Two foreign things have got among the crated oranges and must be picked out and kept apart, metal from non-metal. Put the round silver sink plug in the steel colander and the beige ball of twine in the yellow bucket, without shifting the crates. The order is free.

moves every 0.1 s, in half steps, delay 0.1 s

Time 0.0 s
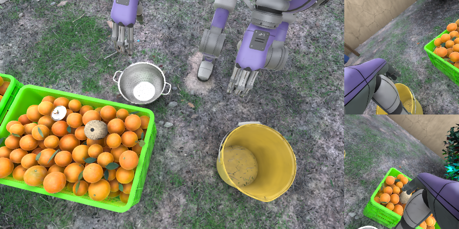C570 R473620353500600500473500404096t515488623i521606624m504606625r487607622e475549448 L544620321500600500527500596096t515512623i521394624m504394625r487393622e608603383

hold
R500506500 L500506500
R500518500e501514498 L500516500e500516500
R500530500e501524498 L500530500e498532499
R500538500e503532497 L500538500e496544499
R500538500e505532497 L500538500e498542499
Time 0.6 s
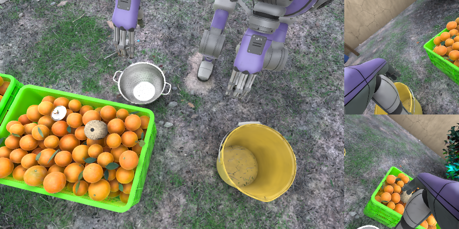C570 R473625353500600500473500404096t515488623i521606624m504606625r487607622e475552447 L544625321500600500527500596096t515512623i521394624m504394625r487393622e609606383

R500532500500500500500e506530499 L500534500e498536499
R500524500e504522499 L500524500e500526498
hold
hold
hold
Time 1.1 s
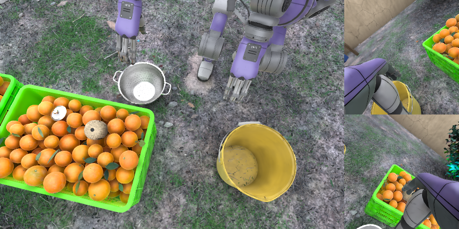C570 R473631353500600500473500404096t515488623i521606624m504606625r487607622e476558447 L544630321500600500527500596096t515512623i521394624m504394625r487393622e608614383

R500500500
hold
R498500499t500502501i500498501m500497500r500497500 L500500498
R480504492500506500500t500508501i500492501m500492500r500492500 L504498491e501506487
R460510485498512500500t500511501i500489501m500488500r500488500 L508494482e504510472
R437516476498522499500t500512501i500487500m500488500r500488500 L512492471500498500500e507512457
R419518469498530499500t500512500i500489500m500488500r500488500 L516488461500496500500e503510458
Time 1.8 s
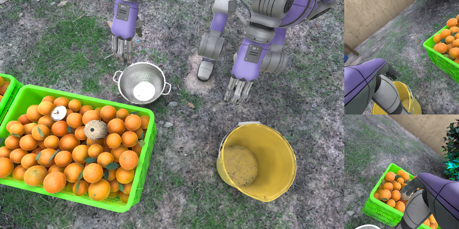C570 R469632351500600500469500405088t515495624i521598626m504599625r488599622e475560446 L545630319500600500527500596096t515512623i521394624m504394625r487393622e609615380

R410520465498534499500t500512500i500488500m500488500r500488500 L520486452e497508462
R410520467498536499500t500511500i500488500m500488500r500488500 L523484448500496500500e495508460
R414520466498536499500t500512500i500489500m500488500r500488500 L524482443500496500500e504508439
R417520468498538499500t500505500i500499500m500499500r500495500 L525482441500496500500e507508431
R421518471496536499500t501516498i500493499m500497499r500496500 L525482441500496500500e501504442
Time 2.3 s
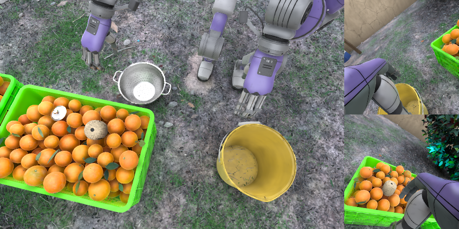C570 R447637343502600497442499418053t515512625i521579625m504581625r488580622e469570436 L550626307500600500524500597096t515512623i521394624m504394625r487393622e609617368

R421516471496536499500t500501500i500497500m500497500 L526482443500494500500e494502454
R421518469498536499500t500503500m500497500 L525482441500494500500
R421518471498536499500t501513498i500491499m500493500 L525484441500494500500
R421518471498536500500t500499500i500501500m500499500 L523482441
R421518471498538500500i500502500 L523482441500496498500e507494443
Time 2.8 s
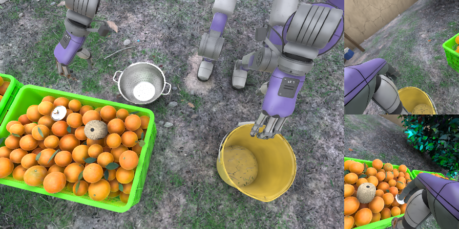C570 R426642335503600494419499442038t515522624i521574625m504576625r488577622e465579424 L557621292500600500520500598096t515512623i521394624m504394625r487393622e608617355

R419518468498538499500t499491501 L525484441500494498500e528490426
R419518468498536499500 L525484441e541486421
R412520467498536499500 L525482441500496500500e545480420
R410522465496536501500 L522482446500496500500e543478428
R410522465496532501500 L520486454500496500500e529482448
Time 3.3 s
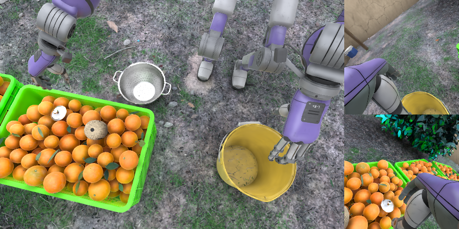C570 R404647327502600492404500472042t515519624i521575625m504576625r488577622e461587405 L563617276500600500516500599096t515512623i521394624m504394625r487393622e614614336

R414520466498526500500 L516488461
R432516473500516500500 L512490471498498500500
R453510482 L510494479
R477506491
hold
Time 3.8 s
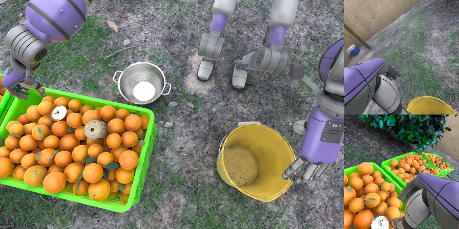C570 R385651319501599490400500491042t515519624i521576625m504576625r488577622e458588382 L567614267500600500514500599096t515512623i521394624m504394625r487393622e618611328

hold
hold
L500500500
L500502500
R498510500e503514497 L500510500e491514504
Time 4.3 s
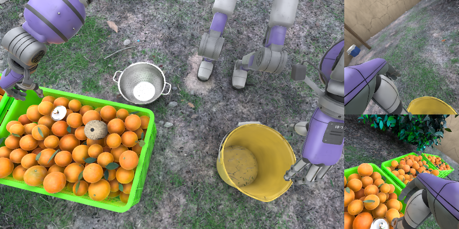C570 R384652319501599490400500491042t515519624i521576625m504576625r488577622e458588381 L567614267500600500514500599096t515512623i521394624m504394625r487393622e618611327

R498528500e507536494 L500526500502500500500e479534509
R500546500e509556494 L500544498e476550512
R502554500e509562494 L500554498e477558516
R500550500e507558494 L500552500e481556515
R500544498e505554497 L500544500e484550510
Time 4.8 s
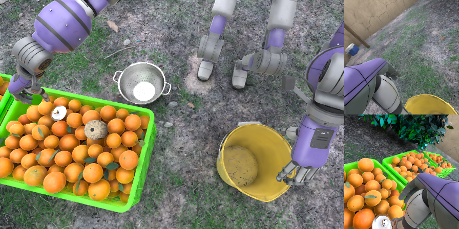C570 R384661319501600490400500491042t515519624i521576625m504576625r488577622e460598380 L567624266500600501514499599096t515512623i521394624m504394625r487393622e614620330

R500538498e503548497 L500538498e485546506
R500536500e503546497 L500536500e485544508
R500538500e505546497 L500538500e484544512
R500536500e507544494 L500536500e483540514
R500532500e507542494 L499532502e481536515
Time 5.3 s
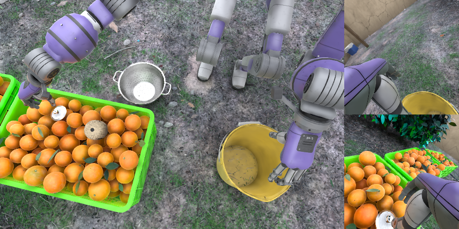C570 R384672319501599490400500490042t515519624i521576625m504576625r488577622e461611379 L567634266500600500514500599096t515512623i521394624m504394625r487393622e610632333

R500520500e507530496 L500518502498500500500e480526513
Re505514497 L500506500e486512509
L500502500
hold
R500502500
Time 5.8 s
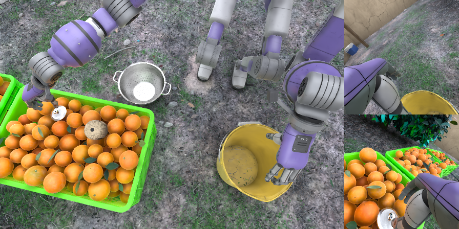C570 R384675319501599490400500491042t515519624i521576625m504576625r488577622e463617378 L567637267500600500514500599096t515512623i521394624m504394625r487393622e606638335

Rt500502500i500499500m500499500r500499500
R500512502t500506500i500495500m500495500r500495500
R501526504
R503540503i500495500m500495500r500495500
R502546501t500504500i500495500m500495500r500495500
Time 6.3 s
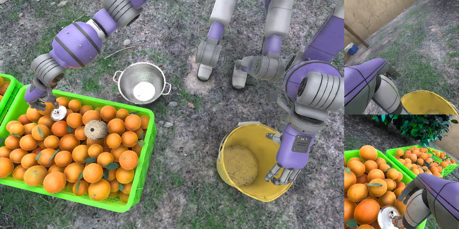C570 R384679319501599490400500490033t515524624i521571625m504571625r488572622e463617377 L567638267500600500514500599096t515512623i521394624m504394625r487393622e606638336

R500544500i500495500m500495500r500495500
R500536500t500504500i500495500m500495500r500495500
R500522500t500504500i500495500m500495500r500495500
R502514500t500504500i500495500m500495500r500495500
R500506498t500504500i500495500m500495500r500495500
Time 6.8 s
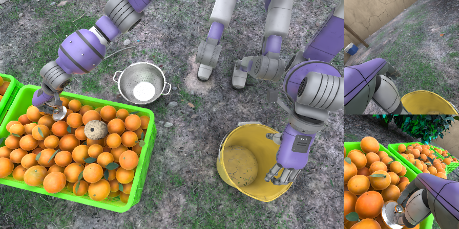C570 R384688319501599490400500490021t515528624i521564625m504564625r488565622e464618373 L567638267500600500514500599096t515512623i521394624m504394625r487393622e606638336

Rt500504500i500495500m500495500r500495500
R500502500t500499500i500500499m500495500r500495500
Ri500501500m500497500r500495500
Rt500508498i500495499m500499499r500495500
Rt501516496i500491498m500499499
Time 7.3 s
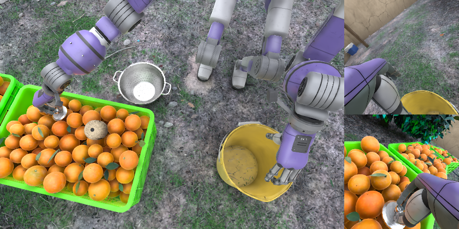C570 R384688319501599490400500491017t515529625i521563625m504559626r488557622e464618372 L567638267500600500514500599096t515512623i521394624m504394625r487393622e606638335

Rt501514497
Rt501514496i499491497m500497498
Rt502513496m500496498
R502486501
R505466503
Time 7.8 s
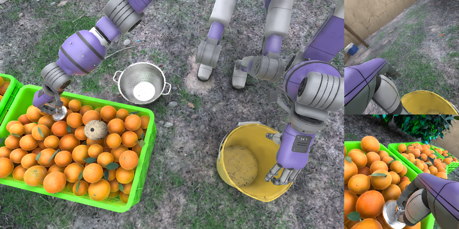C570 R385688319501599490400500491013t515533624i521561626m504559625r488555622e465618372 L567638267500600500514500599096t515512623i521394624m504394625r487393622e606638336

R510438508i499490497
R518418514
R539418528498500500500t502514495
R563434541t503516495i499488496m501495498
R580462553500500500500t503518494i499487495
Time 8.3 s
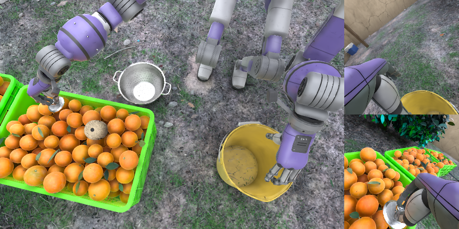C570 R391671323500599489400499491013t515533624i521562626m504559625r488555622e466619385 L567638267500600500514500599096t515512623i521394624m504394625r487393622e606638335

R590488561
R595504564500498500500
R597510564500498502500
R595510564
R595510566500498502500
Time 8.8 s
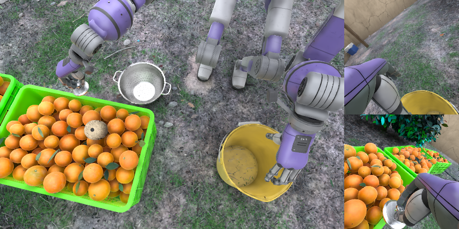C570 R415669339498599489401497490013t515533624i521561625m504559625r488555622e480624408 L567638267500600500514500599096t515512623i521394624m504394625r487393622e606638335

R595510564e581490576
R594510562e584484571
R593514563500500502500e591480565
R593518563499498502500e599472563
R590528559499498502500e581460559
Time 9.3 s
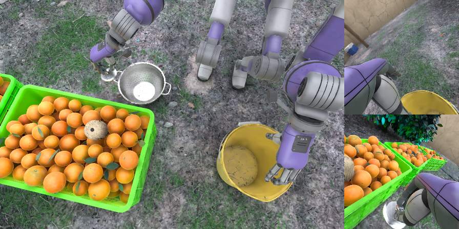C570 R439671356496599489401495489013t515533624i521561625m504559625r488555622e503621427 L567638267500600500514500599096t515512623i521394624m504394625r487393622e606638336

R589542557e557446561
R578562552e529450547
R566578544500498502500e513464530
R551594535e498486511
R536604524e484508493
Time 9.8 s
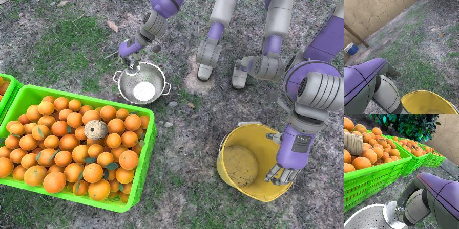C570 R459686369494599489401492487013t515533624i521561625m504559625r488555622e517610440 L567638267500600500514500599096t515512623i521394624m504394625r487393622e606638335

R522610513498498500500e488530474
R510614506e487542462
R505614503e491550451
R500612500e485552444
R500612500e487554435
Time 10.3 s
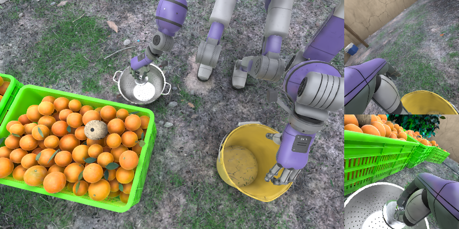C570 R464715372494599487401492486013t515533624i521561625m504559625r488555622e514618433 L567638267500600500514500599096t515512623i521394624m504394625r487393622e606638336

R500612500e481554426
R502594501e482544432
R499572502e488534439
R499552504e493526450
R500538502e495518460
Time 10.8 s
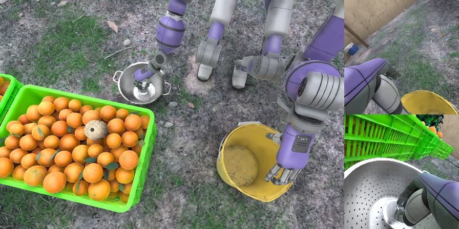C570 R463740372494599487401492486013t515533624i521561625m504559625r488555622e511630416 L567638267500600500514500599096t515512623i521394624m504394625r487393622e606638336

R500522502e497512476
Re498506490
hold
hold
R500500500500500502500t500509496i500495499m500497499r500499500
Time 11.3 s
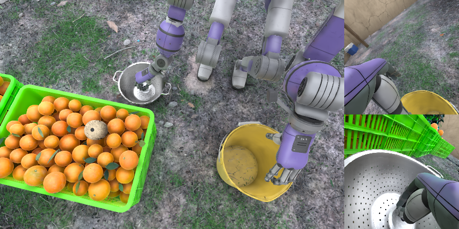C570 R464744372494599488401492486000t517543621i520553623m504555623r488555622e510633410 L567638267500600500514500599096t515512623i521394624m504394625r487393622e606638336

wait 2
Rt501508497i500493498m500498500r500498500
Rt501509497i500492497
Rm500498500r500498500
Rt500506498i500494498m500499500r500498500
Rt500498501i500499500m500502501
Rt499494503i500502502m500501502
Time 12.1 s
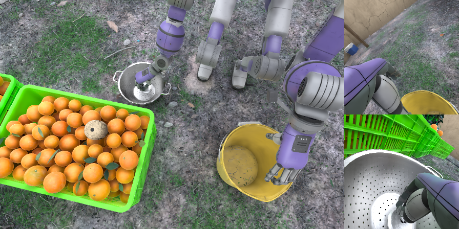C570 R463744372493599488401491486000t516544621i521554624m504552623r488551622e510633410 L567638267500600500514500599096t515512623i521394624m504394625r487393622e606638336

Rt499497503i500499502m500499502
R500488498t499489502i500509501m500509501r500511500
R498468499t500486501i500514500m500512500r500516500
R498442499t500481500i500517500m500518500r500521500
R497416497t500481499i500519499m500518500r500519500e503458573
